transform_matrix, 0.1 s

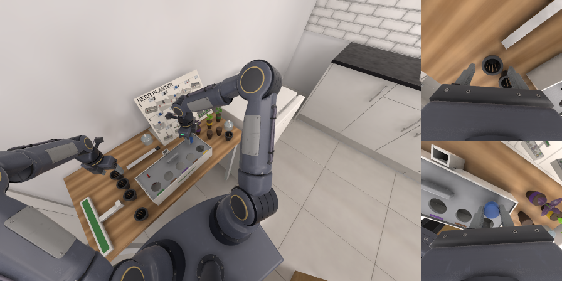R 480 -166 111, 0 0 -100, 73 -68 0, 35. L 515 232 73, 0 0 -100, -47 -88 0, 76. Base. Camera 37 -37 710, 51 -30 -81, -50 -86 0
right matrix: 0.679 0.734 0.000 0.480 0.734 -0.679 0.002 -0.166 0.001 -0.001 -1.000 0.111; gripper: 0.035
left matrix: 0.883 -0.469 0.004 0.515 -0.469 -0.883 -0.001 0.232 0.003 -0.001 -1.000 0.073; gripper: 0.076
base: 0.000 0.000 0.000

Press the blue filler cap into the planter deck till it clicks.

right matrix: 0.679 0.735 0.000 0.480 0.735 -0.679 0.004 -0.167 0.003 -0.003 -1.000 0.111; gripper: 0.025
left matrix: 0.883 -0.469 0.003 0.515 -0.469 -0.883 -0.001 0.232 0.003 -0.001 -1.000 0.073
